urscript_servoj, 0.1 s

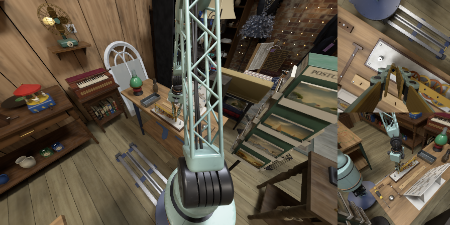R joints 44 37 130 0 13 -158, 445 -400 899, 0 0 -100, 92 40 0, 15. Torso joints 165. Base. Camera 35 150 1598, 48 -53 -70, -74 -67 0
servoj([0.7671, 0.6444, 2.2703, 0.0037, 0.2251, -2.7562])
rq_move(233)
set_torso([0.165])
set_base([0.000, 0.000, 0.0000])

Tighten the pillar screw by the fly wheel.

servoj([0.7653, 0.6501, 2.2690, -0.0152, 0.2237, -2.7290])
set_base([0.000, 0.000, -0.0001])
